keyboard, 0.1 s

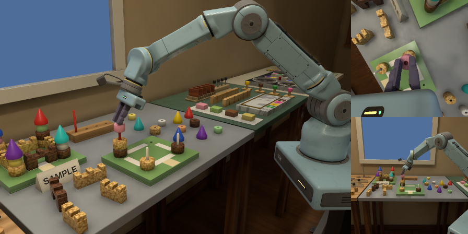R -175 296 838, -41 86 -29, -59 -1 81, 16. Camera 439, 0 33 95, 100 -1 0

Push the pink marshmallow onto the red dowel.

> f6
